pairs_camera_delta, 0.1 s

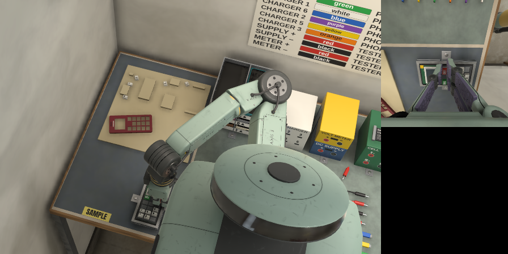R -80 201 1598, -5 51 86, -27 82 -50, 9. Base. Camera 1525, 5 -51 -86

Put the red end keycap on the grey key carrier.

position x=+0 y=+2 z=+3 grip=-1 | base forward=+0 left=+0 turn_left=+0.0
